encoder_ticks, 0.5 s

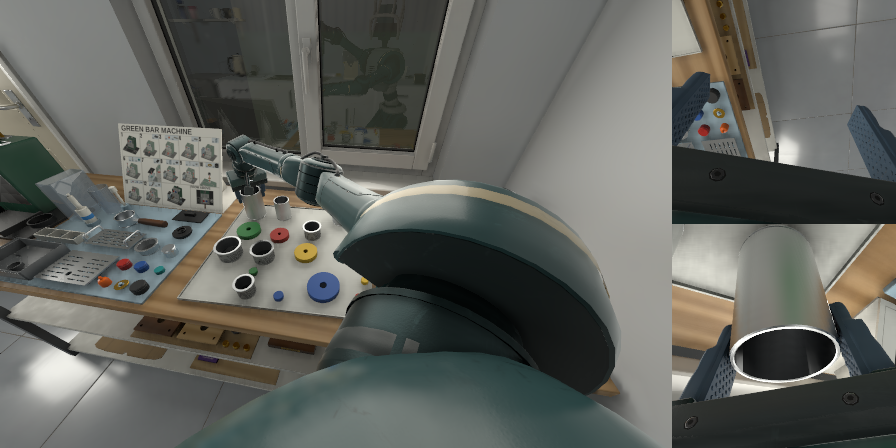R joints 74 37 -61 32 59 -69 22, 663 -501 86, 33 -18 -93, 47 88 -1, 69. L joints 121 13 -99 73 -60 97 -121, 480 31 352, 0 0 -100, 0 100 0, 110. Torso joints 320. Base. Head -60 40. Camera 72 -73 517, 38 -66 -64, -87 -50 0
2889,2468,1356,2409,2716,1268,2293,69,3428,2192,920,2874,1361,3156,676,110,320,0,0,2048,1366,2504

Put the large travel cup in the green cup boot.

2899,2489,1360,2448,2713,1240,2307,57,3428,2193,920,2876,1361,3156,677,110,320,0,0,2048,1367,2504
